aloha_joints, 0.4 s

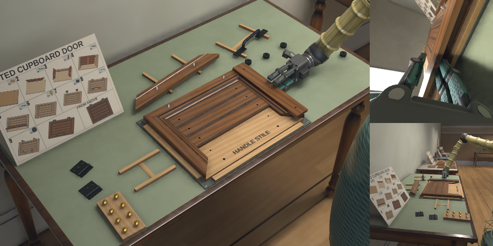R joints 123 53 -4 96 46 -74 115, 635 -422 49, 23 96 -14, -4 -14 -99, 34. Torso joints 608. Base. Camera -38 1002 1361, 43 -56 -70, -79 -62 1
[2.138, 0.926, -0.063, 1.682, 0.801, -1.290, 2.014, 0.31, 0.608, 0.000, 0.000, 0.000]

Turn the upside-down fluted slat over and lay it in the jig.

[2.133, 0.923, -0.056, 1.688, 0.806, -1.280, 2.009, 0.31, 0.608, 0.000, 0.000, 0.000]
